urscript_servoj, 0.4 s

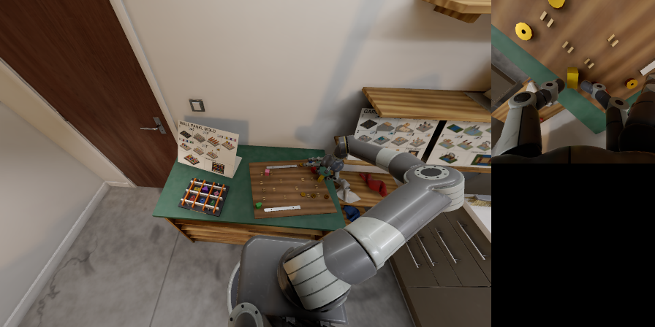R joints 60 73 54 84 -82 66 -58, 624 -267 933, 2 4 -100, 63 77 4, 29, tips 0 -28 176, 30 125 157, 0 24 178, -30 125 156. Torso joints 929. Base. Camera 14 163 1791, 60 6 -79, 9 -100 0
servoj([1.0517, 1.2800, 0.9461, 1.4720, -1.4335, 1.1511, -1.0133])
rq_move(207)
set_thumb([0.000, -0.028, 0.176])
set_index([0.030, 0.125, 0.157])
set_middle([0.000, 0.024, 0.178])
set_ring([-0.030, 0.125, 0.156])
set_torso([0.929])
set_base([0.000, 0.000, 0.0000])

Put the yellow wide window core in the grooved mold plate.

servoj([1.0473, 1.3212, 0.9385, 1.4564, -1.4634, 1.1324, -0.9979])
rq_move(228)
set_thumb([0.000, -0.021, 0.176])
set_index([0.030, 0.124, 0.157])
set_middle([0.000, 0.017, 0.177])
set_ring([-0.030, 0.124, 0.157])
set_torso([0.930])
set_base([0.000, 0.000, -0.0002])
